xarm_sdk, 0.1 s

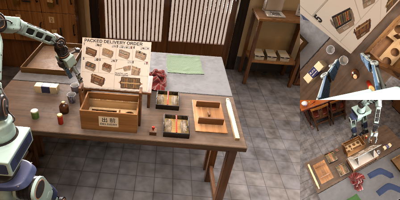R 601 -162 997, 27 -16 -95, -54 -84 -1, 80. Base. Camera -884 -679 1931, 82 4 -58, 8 -100 5
arm.set_servo_cartesian([601.1, -161.8, 997.0, -179.7, -18.3, -32.6])
arm.set_gripper_position(492)
base.move(0.0, 0.0, 0.0)

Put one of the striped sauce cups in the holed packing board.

arm.set_servo_cartesian([635.1, -123.4, 991.0, -179.7, -18.3, -37.6])
